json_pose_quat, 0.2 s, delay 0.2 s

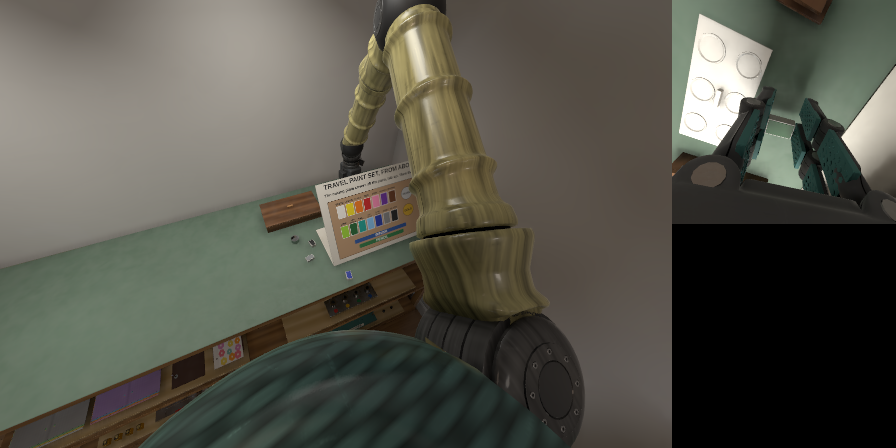R 749 -533 58, 0 0 -100, -100 3 0, 29. Base. Head -33 48. Camera 116 -44 726, 56 -37 -74, -55 -83 0
{"arm": {"position": [0.749, -0.533, 0.058], "rotation": [0.000, 0.696, -0.718, -0.003], "gripper": 0.029}, "base": [0.000, 0.000, 0.000], "head": [-0.584, 0.832]}

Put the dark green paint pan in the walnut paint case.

{"arm": {"position": [0.770, -0.629, 0.067], "rotation": [0.000, 0.661, -0.750, -0.005], "gripper": 0.021}}
